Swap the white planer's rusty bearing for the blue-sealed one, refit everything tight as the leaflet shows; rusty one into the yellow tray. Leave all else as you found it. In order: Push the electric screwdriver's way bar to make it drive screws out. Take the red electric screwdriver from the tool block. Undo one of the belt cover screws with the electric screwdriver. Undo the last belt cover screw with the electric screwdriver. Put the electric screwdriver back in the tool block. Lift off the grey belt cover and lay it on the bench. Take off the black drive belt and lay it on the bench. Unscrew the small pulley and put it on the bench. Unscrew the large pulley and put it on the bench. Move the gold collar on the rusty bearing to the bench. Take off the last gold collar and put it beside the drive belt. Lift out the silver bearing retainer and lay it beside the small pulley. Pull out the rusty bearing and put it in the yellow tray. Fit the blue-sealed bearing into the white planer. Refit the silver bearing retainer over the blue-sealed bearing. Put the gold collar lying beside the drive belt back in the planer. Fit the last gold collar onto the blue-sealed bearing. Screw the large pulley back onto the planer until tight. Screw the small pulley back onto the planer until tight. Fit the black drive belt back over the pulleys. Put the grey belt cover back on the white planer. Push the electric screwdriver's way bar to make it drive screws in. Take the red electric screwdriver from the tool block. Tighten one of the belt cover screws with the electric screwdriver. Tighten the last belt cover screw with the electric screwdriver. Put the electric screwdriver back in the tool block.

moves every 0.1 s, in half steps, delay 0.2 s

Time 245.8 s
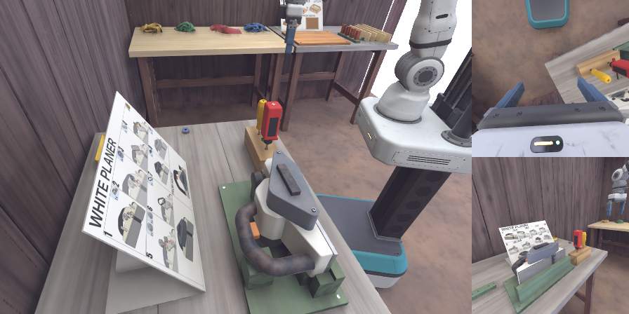C539 R546563476500600500489500401110e633473464

hold
B504500505
B513500517
B525501534
R495502497 B533501548
B534501555
B529501552
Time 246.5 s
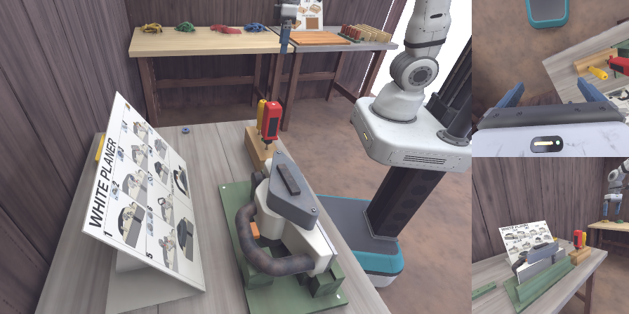C539 R537563470500600500494500400110e625473463

B518502540
hold
hold
R505498503
hold
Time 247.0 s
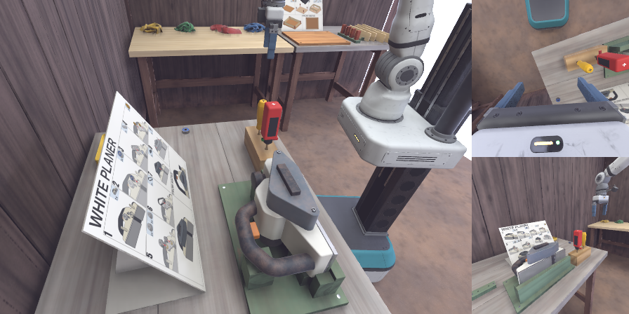C539 R529563461500600500503500400110e617473461

hold
hold
R503500497500496500500 B500500500
R511508482503482500500
R522516465506460500500
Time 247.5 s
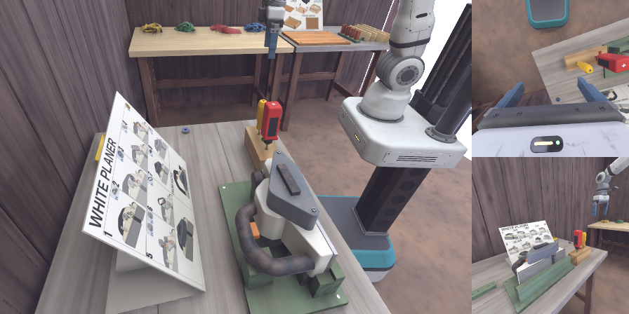C539 R529563461500600500504500400110e617473461

R537524442510436502500
R545530426512418505500
R548538415511408506500
R551538410511404509500
R551538410509402511500
